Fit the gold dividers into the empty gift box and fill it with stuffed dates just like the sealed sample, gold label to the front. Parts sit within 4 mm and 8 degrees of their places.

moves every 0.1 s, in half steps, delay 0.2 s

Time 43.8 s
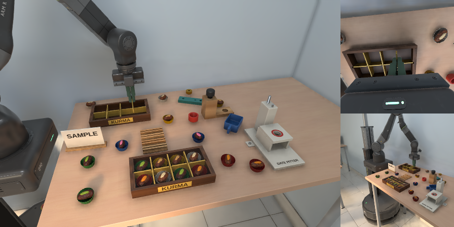C535 R460608427501600500598499520002e416470406

R499510498
R499510498
R499510498
R499510498
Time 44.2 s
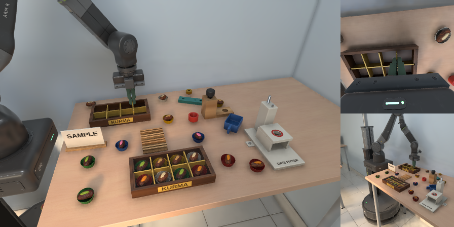C535 R460611427500600500598500520002e418472408

R499510498
R497510499
R497510499
R499510498
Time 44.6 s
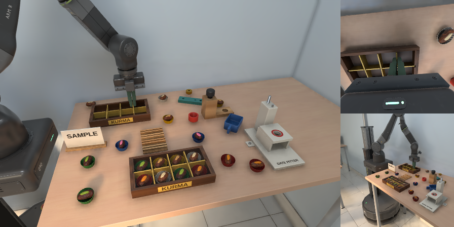C535 R460613427500600500598500520002e419473409

R499508498
R499504498
hold
hold
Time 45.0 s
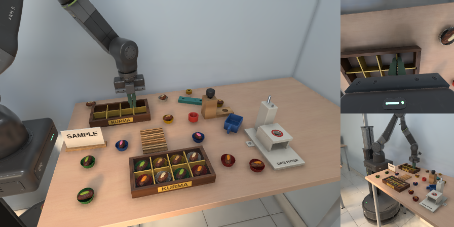C535 R460616427500600500598500520002e421475410

R499500498500500500514
hold
hold
hold
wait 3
